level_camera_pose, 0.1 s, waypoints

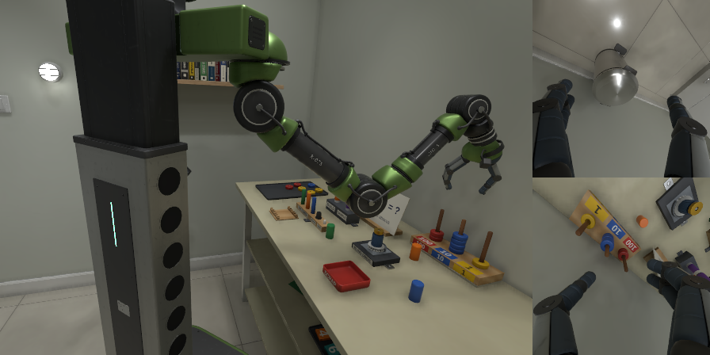R 599 246 795, 4 97 26, -94 -5 34, 71, tips 0 -45 145, 12 43 146, -12 43 147. L -543 648 1429, -30 95 -1, -67 -21 -71, 126, tips 0 75 145, 12 -74 147, -12 -74 147. Base. Camera 1292, 2 30 95, 100 -5 0
R650561449504597526406495534071t500500500i500500500m500500500 L364662607470595499433479429126t500500500i500500500m500500500 B500500500

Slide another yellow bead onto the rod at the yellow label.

R641560463501597526403494525072 L364662607470596499433479429126 B500499500
